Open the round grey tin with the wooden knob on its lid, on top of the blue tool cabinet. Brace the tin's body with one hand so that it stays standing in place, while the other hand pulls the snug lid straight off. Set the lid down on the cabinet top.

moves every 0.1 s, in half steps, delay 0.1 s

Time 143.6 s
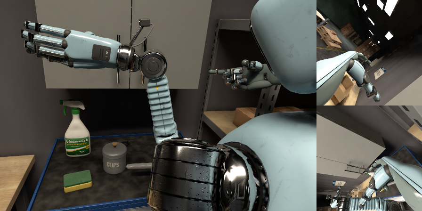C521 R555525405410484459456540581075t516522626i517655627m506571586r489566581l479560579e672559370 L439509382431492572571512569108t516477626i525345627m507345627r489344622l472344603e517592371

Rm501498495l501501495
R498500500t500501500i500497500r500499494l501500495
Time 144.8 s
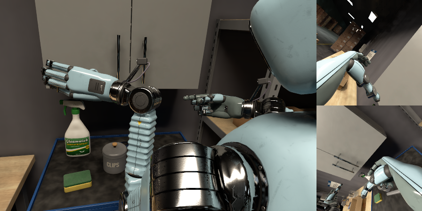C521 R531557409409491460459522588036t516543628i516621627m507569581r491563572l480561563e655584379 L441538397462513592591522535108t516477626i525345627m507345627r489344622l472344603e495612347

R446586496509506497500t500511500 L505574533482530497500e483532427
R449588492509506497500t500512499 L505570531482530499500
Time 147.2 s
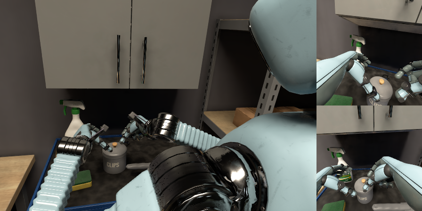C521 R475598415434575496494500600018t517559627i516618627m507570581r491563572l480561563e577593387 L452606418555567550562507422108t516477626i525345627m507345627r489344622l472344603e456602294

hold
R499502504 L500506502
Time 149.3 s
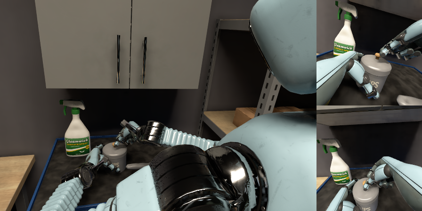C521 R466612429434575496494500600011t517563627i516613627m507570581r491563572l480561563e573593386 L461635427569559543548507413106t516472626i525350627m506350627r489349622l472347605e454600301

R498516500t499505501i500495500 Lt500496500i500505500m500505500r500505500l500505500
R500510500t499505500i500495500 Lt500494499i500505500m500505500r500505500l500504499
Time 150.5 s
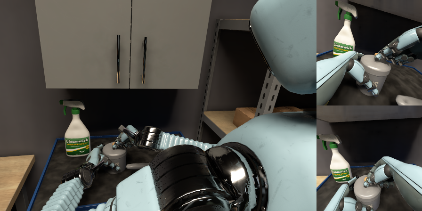C521 R465616428434575496494500600000t518573627i517604627m507566582r491562569l480561559e572594384 L461635427569559543548507413092t515465629i524356627m506357627r489362623l472359606e454600301

Rt498510495i502485497m501499496r499500496l500500497
R500502500t498512494i502485496m501499496r499500496l500500497
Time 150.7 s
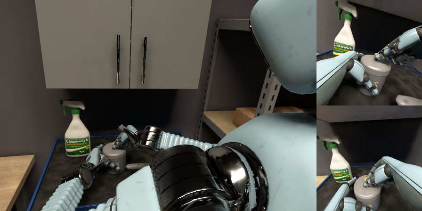C521 R465616428434575496494500600000t518573628i517604627m507565581r491562567l480561557e572594384 L461635427569559543548507413092t515465629i525356627m506356627r489362623l472359606e454600300

Ri502484496m501499496r500500496l500500497 L502498498
Rm501499495r500500496l500500497
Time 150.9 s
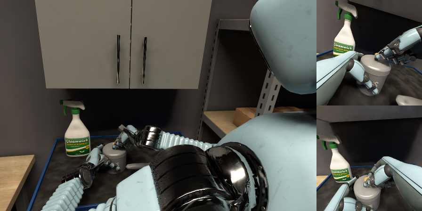C521 R465616429434575496494500600000t518572627i517604627m507564581r491562564l479561556e572594384 L461635427569559543548507413091t516464630i525356628m506357627r489362623l472359606e454600300

Rl500501497
R500498500r499501498
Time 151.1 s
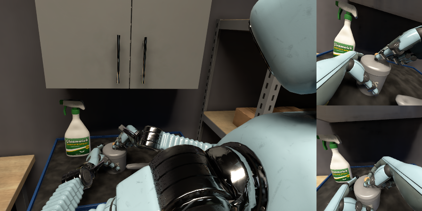C521 R465616428434575496494500600000t518572627i516604627m506563580r491562561l479561553e572594384 L462635427569559543548507413091t516464630i525356628m506357627r489362623l472359606e454600300

R500492500
R500484500
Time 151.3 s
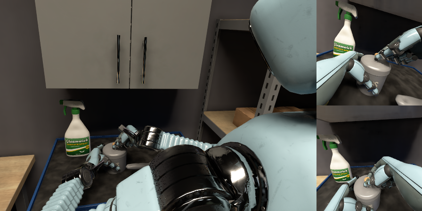C521 R465616428434575496494500600000t518572627i516604627m506562580r491562560l478562552e572594384 L462635427569558543548507413091t516464630i525356628m506357627r489362623l472359606e454600300

R500478500t498511496i502486497m501500495r500502499l501500499
R500472500t498508497i502490498r500502498e499486510
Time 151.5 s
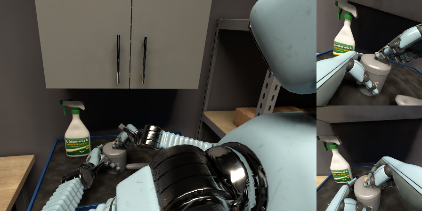C521 R465615428434575496494500600000t518572627i516604627m506562580r490562560l478562551e572593385 L462635427569558543548507413091t516464630i525356628m506357627r489362623l472359606e454600300

R502466500t498506498i501492499e498484512
R502472500r499502499e499488508
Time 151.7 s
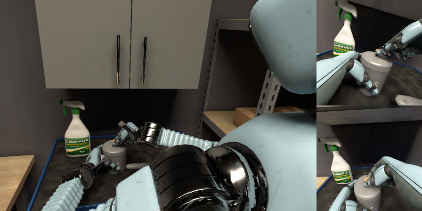C521 R465612428434575496494500600000t518572627i517604627m506562580r491563559l478563551e572592386 L462635427569558543548507413091t516464630i525356628m506357627r489362623l472359606e454600300

hold
Rm502500495
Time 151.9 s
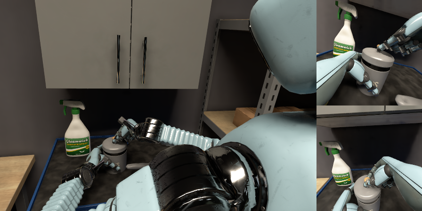C521 R465609428434575496494500600000t518572627i517604627m506562580r490564558l478563551e572591386 L462635427569559543548507412091t516464630i525357628m506357627r489362623l472359606e454600300

hold
hold
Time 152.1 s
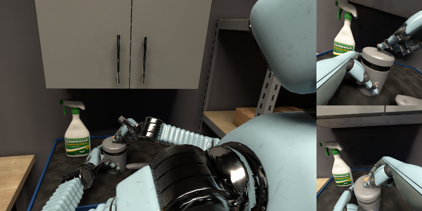C521 R465608429434575496494500600000t518572627i517603627m506562580r490565558l478563551e572591387 L462635427569559543548507413091t516464630i525357628m506357627r489362623l472359606e454600300

R516496515500506500500
R532492531500514500500
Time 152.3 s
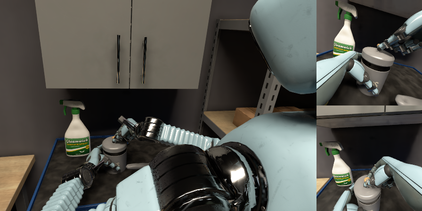C521 R465608429434575496494500600000t518572627i517603627m506562580r490565558l478563551e572591387 L462635427569559543548507413091t516464630i525357628m506357627r489362623l472359606e454600300

R547492548500520500500
R556492557500524500500
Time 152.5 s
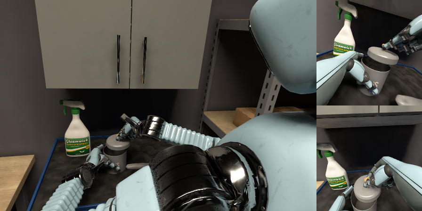C521 R469607433434575500501500600000t518572627i517603627m506562580r490565558l478563551e573591387 L462635427569558543548507413091t516464630i525357628m506357627r489362623l472359606e454600300

R561494564500526500500e518494515
R563496564500528500500e518492515
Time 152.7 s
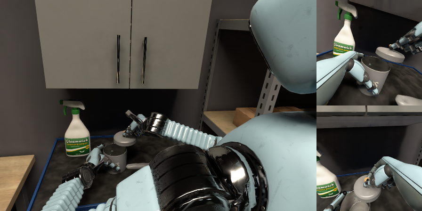C521 R476607441435575507510500599000t518572627i517603627m506562580r490565558l478563551e575591388 L462635427569559543548507413091t516464630i525357628m506357627r489362623l472359606e454600300

R561502564500528500500e515496510
R559512563502528500500i502491498e511500506
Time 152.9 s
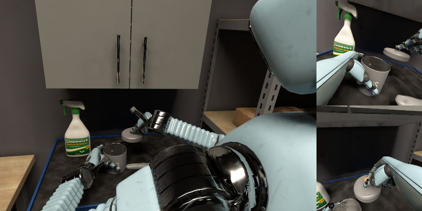C521 R483606448435575513521500598000t518572627i517603627m506562580r490565558l478563551e577590390 L462635427569559543548507413091t516465630i525357628m506357627r489362623l472359606e454600300

R556528559502528500500i502492499e506504499
R549546550500526500500e501508494
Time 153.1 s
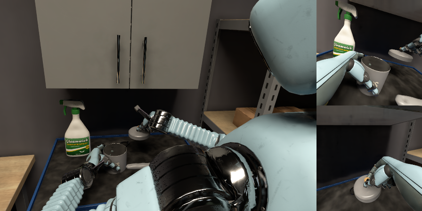C521 R490609456437575521531500595000t518572627i517603627m506562580r490565558l478563551e578590391 L462635427569559543548507413091t516465630i525357628m506357627r489362623l472359606e454600300

R533562533500522500500t498508497i501491498e492512487
R520572517500516500500t498509497i501489498e487516482
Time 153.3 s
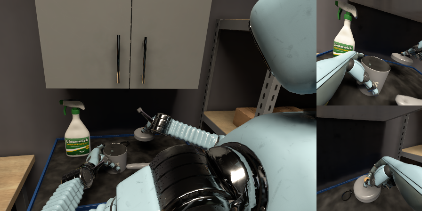C521 R495614461439575526540500592000t518572627i517603627m506562580r490565558l478563551e578591390 L462635427569559543548507413091t516465630i525357628m506357627r489362623l472359606e454600300

R507570505t498510496i501488497
R502562500t498511496i502487497
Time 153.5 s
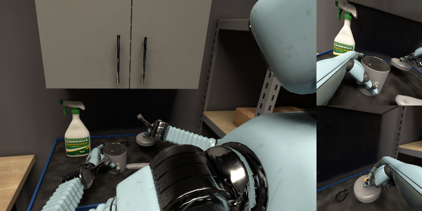C521 R496623463441575529544500590000t518572627i517603627m506562580r490565558l478563551e577592388 L462635427569559543548507413091t516465630i525357628m507357627r489362623l472359606e454600300

R502552498t498512495i502485496
R500542498t498513495i503485496
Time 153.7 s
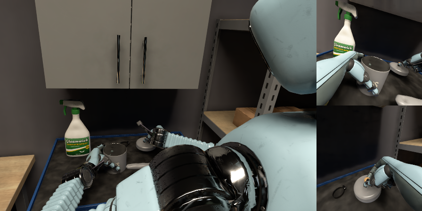C521 R496629463441575529544500590000t518572627i517603627m506562580r490565558l478563551e576594386 L462635427569559543548507413091t516465630i525357628m507357627r489362623l472359606e454600300

R500532498500502500500t498511496i502487497
R502522498t498509497i502488497
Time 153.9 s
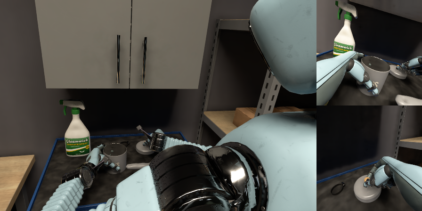C521 R496634463441575529545500590000t518572627i517603627m506562580r490565558l478563551e575595385 L462635427569559543548507413091t516465630i525357628m507357627r489362623l472359606e454600300

R502510498500500500500t498508497i502489497
Rt498507498i502490498
